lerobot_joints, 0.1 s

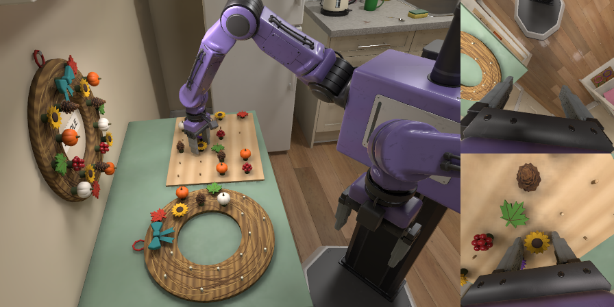R joints 141 33 -52 104 35 -36 6, 274 -612 33, 0 0 -100, 97 22 0, 58. L joints 134 30 68 116 98 92 -133, 383 54 253, 0 0 -100, 0 100 0, 94. Torso joints 730. Base. Camera 769 146 738, -49 -59 -64, -74 67 -5
{"right_j1.pos": 141.3, "right_j2.pos": 32.6, "right_j3.pos": -51.5, "right_j4.pos": 104.2, "right_j5.pos": 35.2, "right_j6.pos": -35.8, "right_j7.pos": 6.0, "right_grip.pos": 61, "left_j1.pos": 133.6, "left_j2.pos": 29.6, "left_j3.pos": 67.5, "left_j4.pos": 115.6, "left_j5.pos": 97.5, "left_j6.pos": 91.9, "left_j7.pos": -132.9, "left_grip.pos": 100, "t1.pos": 730.1, "forward.pos": 0.0, "left.pos": 0.0, "turn_left.pos": 0.0}

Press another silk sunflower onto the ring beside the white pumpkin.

{"right_j1.pos": 141.4, "right_j2.pos": 32.6, "right_j3.pos": -51.6, "right_j4.pos": 104.3, "right_j5.pos": 35.2, "right_j6.pos": -35.8, "right_j7.pos": 5.9, "right_grip.pos": 61, "left_j1.pos": 133.6, "left_j2.pos": 29.6, "left_j3.pos": 67.5, "left_j4.pos": 115.7, "left_j5.pos": 97.5, "left_j6.pos": 91.9, "left_j7.pos": -132.9, "left_grip.pos": 100, "t1.pos": 730.1, "forward.pos": 0.0, "left.pos": 0.0, "turn_left.pos": 0.0}
